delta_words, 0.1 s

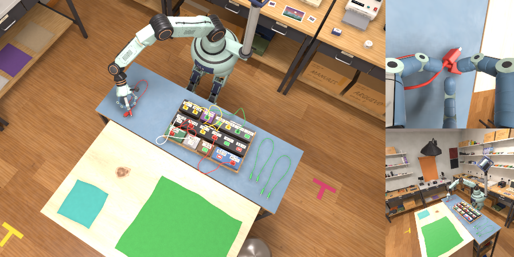R -349 1592 785, 20 76 -62, -72 -32 -62, 24, tips 0 -20 132, 17 10 133, -17 11 132. Base. Camera 1626, 2 92 38, 100 -2 0

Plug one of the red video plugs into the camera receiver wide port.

R right 3 down 20 near 10 tipnear 1 open 1t500499500i501500500m500500500 B500500500
